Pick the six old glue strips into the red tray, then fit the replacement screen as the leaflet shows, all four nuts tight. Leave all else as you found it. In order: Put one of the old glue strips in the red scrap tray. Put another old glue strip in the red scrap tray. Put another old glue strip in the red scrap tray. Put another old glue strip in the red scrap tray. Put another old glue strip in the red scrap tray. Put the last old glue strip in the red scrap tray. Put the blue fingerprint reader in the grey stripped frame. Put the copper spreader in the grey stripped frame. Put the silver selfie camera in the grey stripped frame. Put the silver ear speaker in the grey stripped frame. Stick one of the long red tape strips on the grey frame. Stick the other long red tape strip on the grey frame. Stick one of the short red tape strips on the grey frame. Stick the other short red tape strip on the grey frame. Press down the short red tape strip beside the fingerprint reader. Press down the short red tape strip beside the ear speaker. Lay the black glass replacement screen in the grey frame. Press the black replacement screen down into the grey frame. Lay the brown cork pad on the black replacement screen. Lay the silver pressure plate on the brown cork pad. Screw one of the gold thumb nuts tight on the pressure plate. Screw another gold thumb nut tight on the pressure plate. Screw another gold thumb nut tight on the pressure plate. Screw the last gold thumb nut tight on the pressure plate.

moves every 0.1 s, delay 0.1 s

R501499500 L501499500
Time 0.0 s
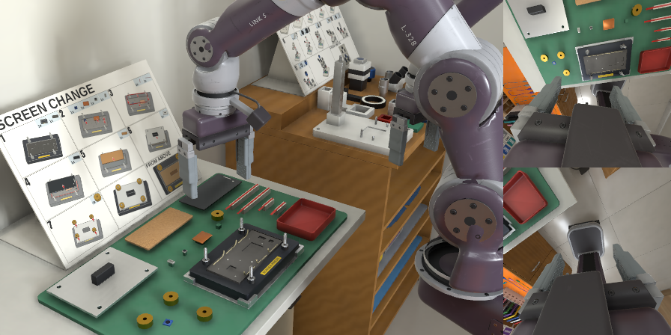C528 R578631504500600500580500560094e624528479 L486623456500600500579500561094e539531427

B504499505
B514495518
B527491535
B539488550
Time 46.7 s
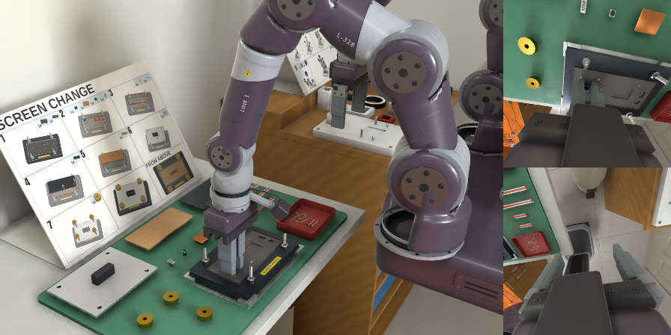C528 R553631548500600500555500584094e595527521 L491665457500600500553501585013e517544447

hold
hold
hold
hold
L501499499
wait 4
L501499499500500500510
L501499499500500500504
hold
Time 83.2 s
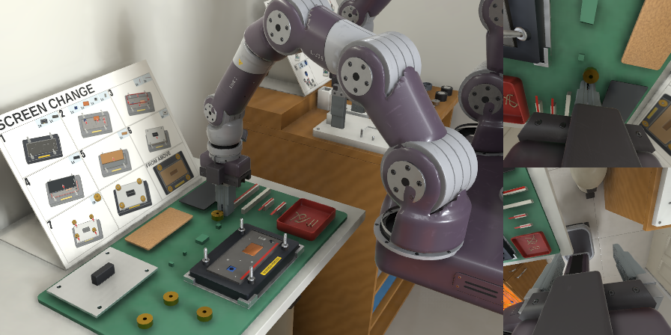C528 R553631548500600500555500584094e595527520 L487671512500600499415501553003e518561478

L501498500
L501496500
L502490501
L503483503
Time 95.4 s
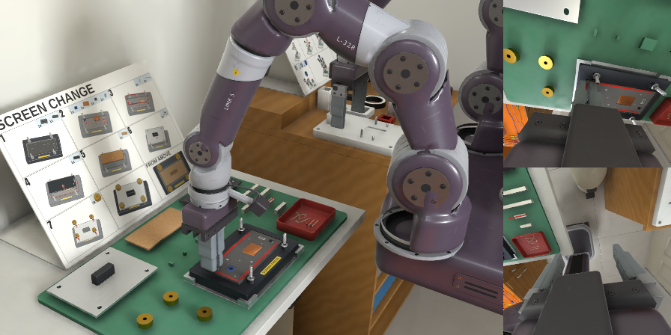C528 R553631548500600500555500584094e595527520 L483662455500600500553500585008e516545445

L507471517500491500500
L512481528500482500500
L514491535500475500505
L514497536500471499500
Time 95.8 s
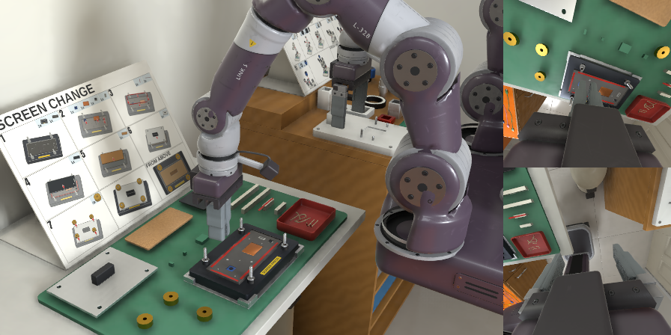C528 R553631548500600500555500584094e595527521 L486652465499600499535501593008e524538446

L514499534501469499500
L513499533501467500500
L513499532501467500500
L514499532501467500500
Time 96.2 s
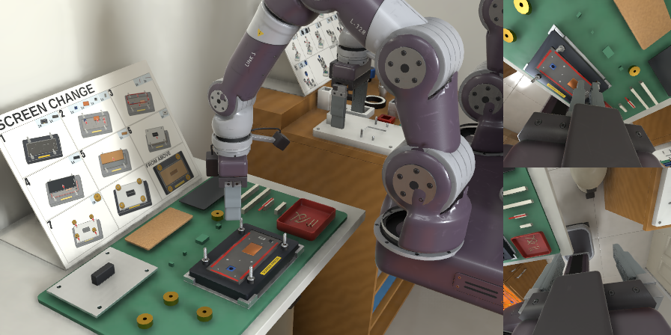C528 R553631548500600500555500584094e595527520 L492651480500600499488501599013e527539454

L513499533501467500500
L513500533501467500500
L514500534501468500500
L514500535501470500500
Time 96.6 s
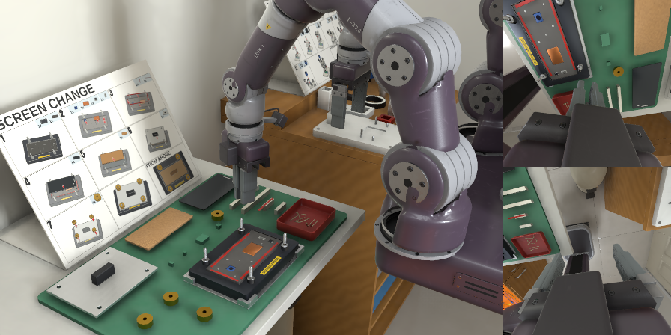C528 R553631548500600500555500584094e595527520 L497652494500600499442501581013e529541461

L514505534501473500500
L513514531501479500500
L509521523501487500500
L505525513501494500500
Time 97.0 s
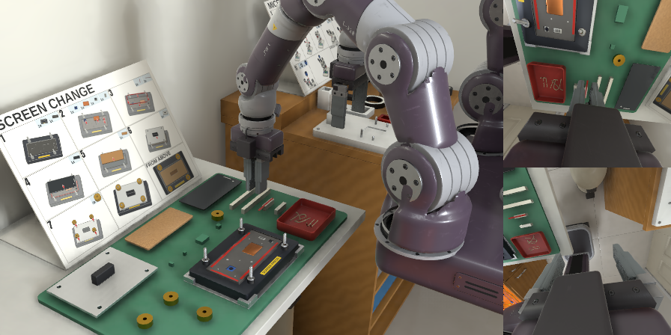C528 R553631548500600500555500584094e595527520 L503656509500600499417501556013e531545471

L503522505
L502515501
L501508500
hold
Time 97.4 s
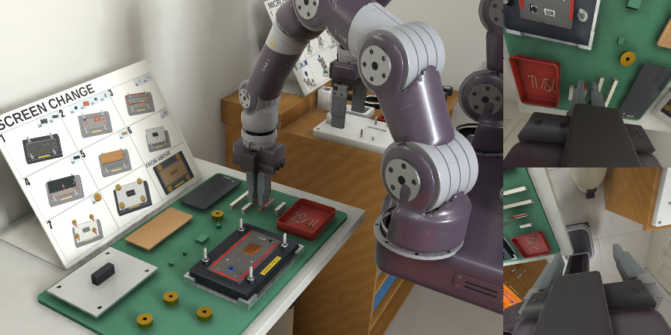C528 R553631548500600500555500584094e595527520 L504664511501600499415501553013e529551476

hold
hold
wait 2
L501506500500500500497
L501511501
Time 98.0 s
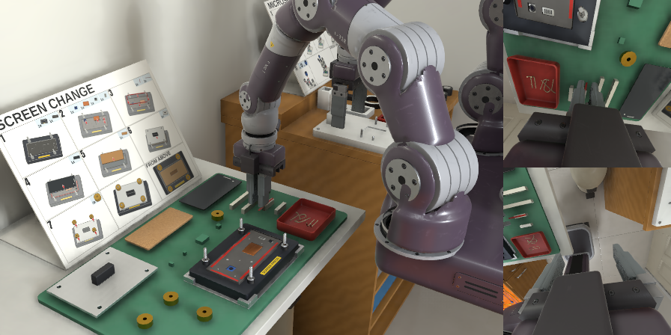C528 R553631548500600500555500584094e595527520 L504665511501600499415501553012e529552476

L501511501
L501509500
L501505499501500501500
hold
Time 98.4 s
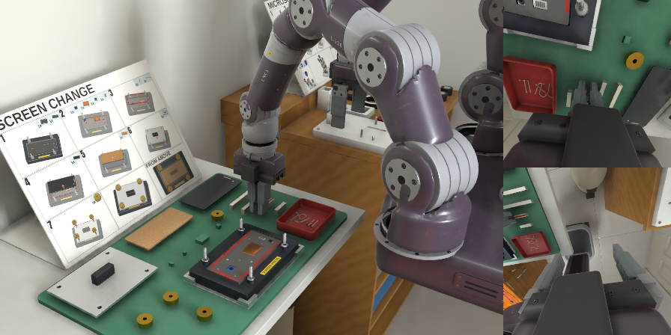C528 R553631548500600500555500584094e595527520 L504670511501600499415501553010e528555478

L500499499
hold
L500500499500500500490
hold
hold
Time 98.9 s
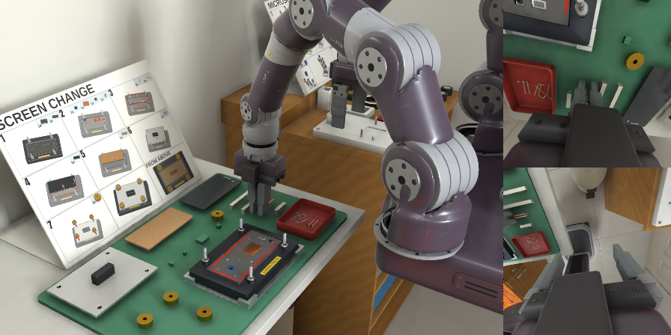C528 R553631548500600500555500584094e595527520 L504670511500600500415500553004e528555478

L500499500
hold
hold
L501493500
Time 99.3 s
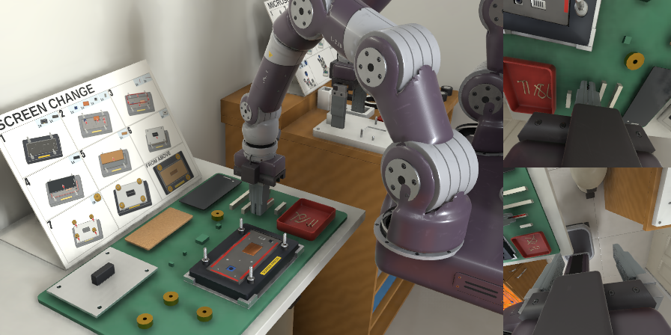C528 R553631548500600500555500584094e595527520 L504670511500600500415500553003e527555478

L502484501
L502474502500503500500
L502467501500508500500
L501469494499519499500
